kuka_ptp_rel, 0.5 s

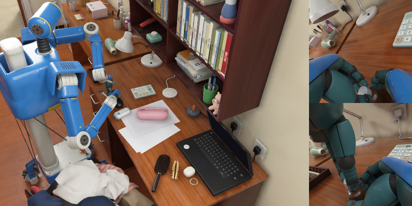R joints -17 39 -19 129 61 -36 33, 381 -82 26, -4 85 -53, 100 6 3, 27, tips 15 26 124, 21 69 125, 4 68 125. L joints 96 9 -95 107 75 -103 163, 382 -80 64, 0 0 -100, -71 -70 0, 15, tips 15 -31 124, 22 -60 125, 4 -62 126. Torso joints 539. Camera -346 -1575 1399, 44 60 -66, 81 -59 1

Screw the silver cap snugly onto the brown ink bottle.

R: PTP_REL {A1 0.05, A2 -0.04, A3 -0.12, A4 -0.19, A5 0.03, A6 0.10, A7 -0.13}
R: GRIP(12.5)
L: PTP_REL {A1 1.85, A2 2.01, A3 -3.22, A4 5.36, A5 -6.83, A6 5.79, A7 -8.37}
L: GRIP(0.2)
SET_torso({t1 1.0})
